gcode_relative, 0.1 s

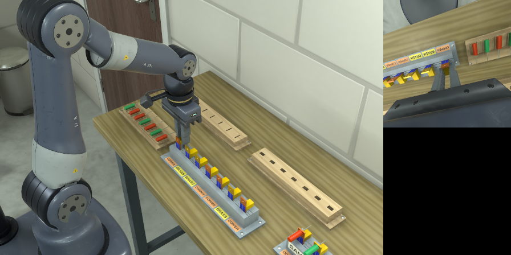R 418 34 71, 0 0 -100, 7 100 0, 14. Base. Camera -112 -703 827, 47 62 -62, 77 -63 -4

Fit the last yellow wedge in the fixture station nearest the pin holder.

G91 G1 X-0.1 Y0.0 Z-5.0 A0.0 B0.0 C0.0 S0.0
